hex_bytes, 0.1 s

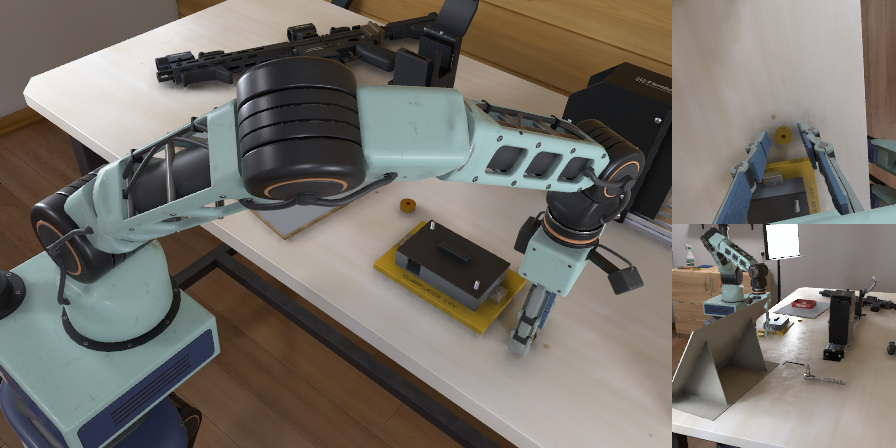R 285 666 528, 0 100 1, -59 0 -81, 46. Base. Camera 697, 2 68 73, 100 -4 0

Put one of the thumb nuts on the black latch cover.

8007FF80C800800800AA4800800800
